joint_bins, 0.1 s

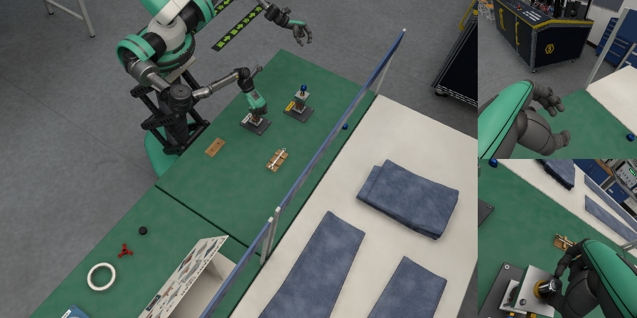R joints 93 15 -99 94 50 -83 95, 522 40 128, 0 0 -100, 98 -19 0, 0, tips 18 35 106, 19 56 108, 7 45 63, -10 43 56, -22 42 51. L joints 58 99 -55 121 41 -53 131, 524 454 270, 70 -26 -67, -34 -94 1, 30, tips 15 -24 124, 24 -69 125, 6 -70 125, -10 -40 66, -21 -40 59. Torso joints 271. Base. Camera 1119 -1020 1574, -30 46 -84, 82 57 2

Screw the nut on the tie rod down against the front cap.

128 130 128 130 127 130 125 0 127 123 130 127 133 131 128 128 128 128 128 128 128 128 128 128 128 128 128 128 128 128 81 128 128 128 128 128 128 128 128 128 128 128 128 128 128 128 128 128 128 128
